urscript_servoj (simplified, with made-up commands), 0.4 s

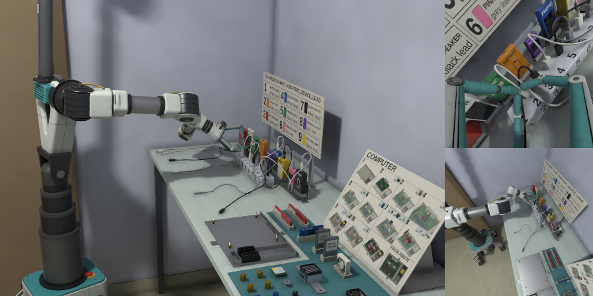R joints 90 19 -120 81 31 -83 -78, 829 -194 53, 68 -53 -50, -58 2 -81, 7, tips 0 -7 166, 14 1 167, -9 1 165. Torso joints 292. Base. Camera -624 -1906 796, 58 76 -31, 80 -60 1
servoj([1.5786, 0.3391, -2.0872, 1.4110, 0.5474, -1.4421, -1.3598])
rq_move(244)
set_thumb([0.000, -0.007, 0.166])
set_index([0.014, 0.001, 0.167])
set_middle([-0.009, 0.001, 0.165])
set_torso([0.292])
set_base([0.000, 0.000, 0.0000])

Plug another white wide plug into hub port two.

servoj([1.5786, 0.3356, -2.0893, 1.4158, 0.5435, -1.4526, -1.3563])
rq_move(214)
set_thumb([0.000, -0.018, 0.168])
set_index([0.017, 0.012, 0.168])
set_middle([-0.019, 0.013, 0.169])
set_base([0.000, 0.000, 0.0001])
